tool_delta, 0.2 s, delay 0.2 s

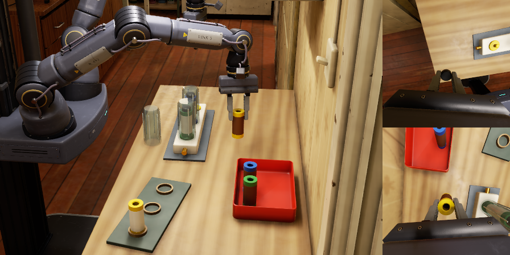R 132 702 1442, 1 98 -20, -100 0 -8, 35. L 9 627 1916, -1 100 0, -39 0 -92, 26. Base. Camera 839, -1 46 89, 100 1 0

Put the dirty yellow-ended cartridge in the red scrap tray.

R598486525503500482466 L500500500500500500474 B500500500
